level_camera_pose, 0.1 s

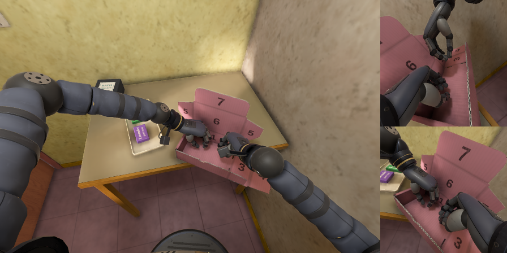R 112 547 307, -32 94 10, 6 -9 99, 0, tips 16 43 122, 21 55 124, 4 58 124, -13 59 122, -28 61 109. L 43 597 363, 23 97 -8, -97 23 -4, 12, tips 15 -34 124, 21 -61 126, 4 -60 125, -13 -62 122, -28 -63 109. Base. Head 3 52. Camera 1442, 0 79 61, 100 0 0
R528637327468594510506491599000t500500500i500500500m500500500r500500500l500500500 L511649341523597492403523496012t500500500i500500500m500500500r500500500l500500500 B500500500 E500500

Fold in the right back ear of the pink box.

R528637327468594511506491599008t499492503i500504501m500501501 L511652341523597492403523496012r500501500
